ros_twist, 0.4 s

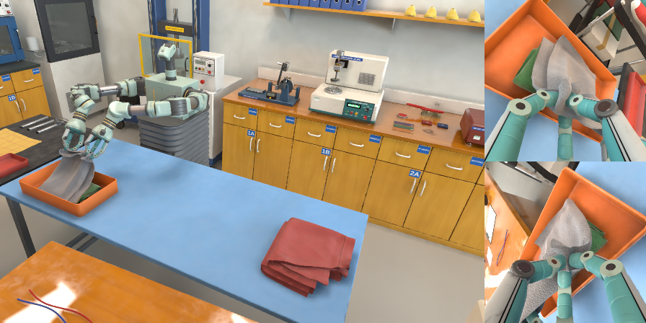R 712 -99 164, 70 14 -70, -70 -4 -71, 5, tips 0 -5 145, 9 8 146, -13 6 145. L 707 41 172, 70 -14 -70, 65 -29 71, 6, tips 0 6 146, 9 -9 146, -12 -7 142. Base. Camera 1616 1232 940, -79 -36 -50, -45 89 5

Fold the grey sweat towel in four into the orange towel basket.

right_twist: {linear: {x: -0.010, y: 0.002, z: 0.008}, angular: {x: 0.00, y: 0.00, z: 0.00}}
right_gripper: {position: 0.036}
right_thumb: {thumb_x: 0.000, thumb_y: 0.000, thumb_z: 0.000}
right_index: {index_x: 0.000, index_y: 0.000, index_z: 0.000}
right_middle: {middle_x: 0.000, middle_y: 0.000, middle_z: 0.000}
left_twist: {linear: {x: -0.024, y: 0.002, z: 0.015}, angular: {x: 0.00, y: 0.02, z: 0.02}}
left_gripper: {position: 0.034}
left_thumb: {thumb_x: 0.000, thumb_y: 0.000, thumb_z: 0.000}
left_index: {index_x: 0.000, index_y: 0.000, index_z: 0.000}
left_middle: {middle_x: 0.000, middle_y: 0.000, middle_z: 0.000}
cmd_vel: {linear: {x: 0.000, y: 0.000}, angular: {z: 0.000}}
